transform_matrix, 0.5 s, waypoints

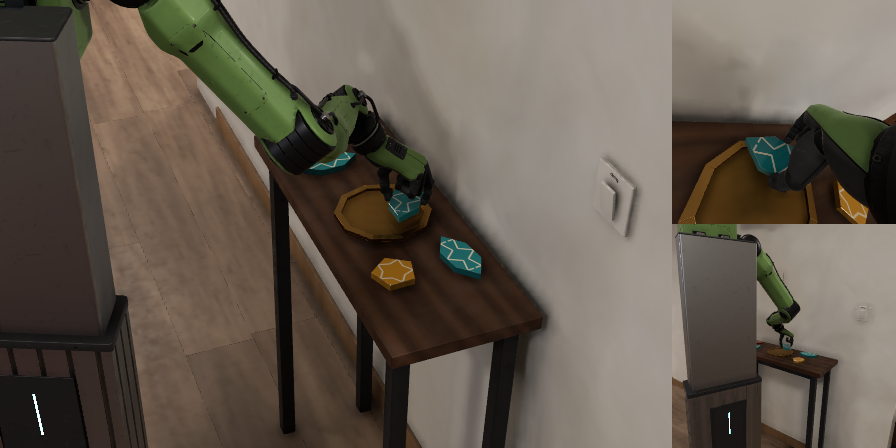R 332 -559 52, 10 -7 -99, -20 -98 5, 33, tips 15 13 124, 15 78 125, 6 45 63, -10 43 56. Base. Camera -1337 -525 1209, 81 5 -59, 6 -100 0
matrix: 0.975 -0.200 0.095 0.332 -0.194 -0.979 -0.066 -0.559 0.107 0.046 -0.993 0.052; gripper: 0.033; thumb: 0.015 0.013 0.124; index: 0.015 0.078 0.125; middle: 0.006 0.045 0.063; ring: -0.010 0.043 0.056
base: 0.000 0.000 0.000

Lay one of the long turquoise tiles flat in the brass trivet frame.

matrix: 0.975 -0.199 0.096 0.331 -0.194 -0.979 -0.065 -0.559 0.107 0.044 -0.993 0.040; gripper: 0.017; thumb: 0.016 0.033 0.121; index: 0.017 0.058 0.121; middle: 0.006 0.045 0.062
